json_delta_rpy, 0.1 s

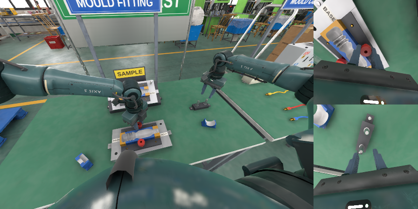R 501 -422 96, 1 0 -100, 86 51 1, 39. L 403 -2 68, 1 0 -100, 71 -71 0, 27. Base. Head -14 46. Camera 108 -19 497, 68 -17 -72, -24 -97 0

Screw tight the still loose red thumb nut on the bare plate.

{"left": {"rotation": {"roll": 0.2, "pitch": 0.0, "yaw": -12.6}, "grip": 0.19}}
